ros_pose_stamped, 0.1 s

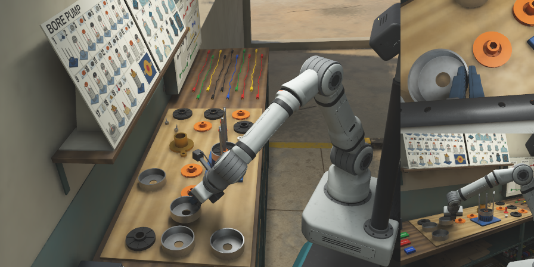R 406 469 48, 63 -9 -77, -14 -99 0, 5. Base. Camera -178 1279 871, 48 -71 -51, -86 -51 -9
pose: {position: {x: 0.4063, y: 0.4686, z: 0.0482}, orientation: {x: 0.938, y: -0.067, z: 0.340, w: 0.024}}
gripper: {position: 0.0048}
base: {forward: 0.0000, left: 0.0000, turn_left: 0.000}

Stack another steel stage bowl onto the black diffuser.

pose: {position: {x: 0.4066, y: 0.4504, z: 0.0880}, orientation: {x: 0.938, y: -0.068, z: 0.340, w: 0.024}}
gripper: {position: 0.0002}
base: {forward: -0.0001, left: 0.0000, turn_left: 0.000}
